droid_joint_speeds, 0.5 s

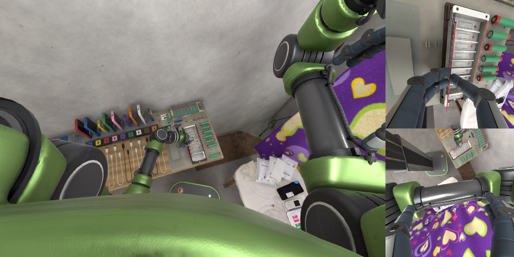R joints -3 76 129 -2 114 2, 270 -206 1622, 0 0 -100, 100 0 0, 126, tips 0 -75 146, 12 74 147, -12 74 147. L joints -2 -18 97 58 -62 96, 389 94 913, 12 -27 -96, 41 -86 29, 0, tips 0 8 144, 12 -7 146, -12 -7 146. Torso joints 832. Base. Head 10 66. Camera 91 10 1814, 40 7 -91, 17 -99 0

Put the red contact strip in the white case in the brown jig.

[0.00, 0.01, 0.01, 0.00, -0.02, 0.00, 0.00, 0.000, 0.000, 0.000, 0.000, 0.000, 0.000, 0.000, 0.000, 0.000, -0.35, 0.27, -0.16, -0.40, 0.13, 0.49, 1.00, 0.000, 0.000, 0.000, 0.000, 0.000, 0.000, 0.000, 0.000, 0.000, 0.000, 0.000, 0.000, 0.000, 0.00, 0.00]
